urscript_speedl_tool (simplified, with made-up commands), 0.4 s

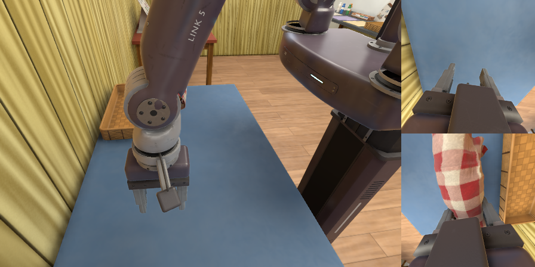R -90 381 783, -1 100 0, -99 -1 -15, 60. L -63 357 235, -3 100 0, 99 3 12, 60. Base. Camera 509, 2 63 78, 100 -3 0

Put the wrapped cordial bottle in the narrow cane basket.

right: speedl(in_tool([0.001, 0.000, 0.000, 0.00, 0.00, 0.00]), a=5)
right: rq_move(120)
left: speedl(in_tool([-0.001, 0.000, 0.000, 0.00, 0.00, 0.00]), a=5)
left: rq_move(91)
set_base([0.040, -0.006, 0.000])
